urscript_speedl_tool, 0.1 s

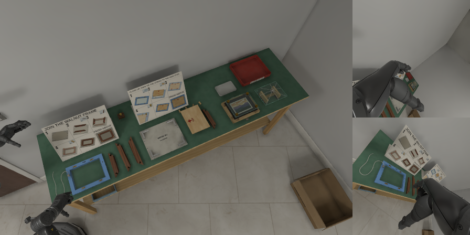R -561 1406 201, 25 97 2, -7 0 100, 72, tips 15 -12 123, 15 105 124, 6 44 75, -10 40 66, -22 39 59. L -734 1112 482, 100 -2 -7, -7 8 -99, 96, tips 15 12 123, 21 -106 124, 4 -106 125, -13 -107 122, -28 -104 102. Base. Camera 1709, 1 89 46, 100 -1 0

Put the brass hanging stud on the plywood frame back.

speedl(in_tool([-0.005, 0.001, 0.004, 0.00, 0.00, 0.00]), a=5) # right
rq_move(66) # right
set_thumb([0.000, 0.000, 0.000]) # right
set_index([0.000, 0.000, 0.000]) # right
set_middle([0.000, 0.000, 0.000]) # right
set_ring([0.000, 0.000, 0.000]) # right
set_little([0.000, 0.000, 0.000]) # right
speedl(in_tool([-0.002, -0.002, 0.007, 0.00, 0.00, 0.00]), a=5) # left
rq_move(0) # left
set_thumb([0.000, 0.000, 0.000]) # left
set_index([0.000, 0.000, 0.000]) # left
set_middle([0.000, 0.000, 0.000]) # left
set_ring([0.000, 0.000, 0.000]) # left
set_little([0.000, 0.000, 0.000]) # left
set_base([-0.029, -0.261, 0.36])
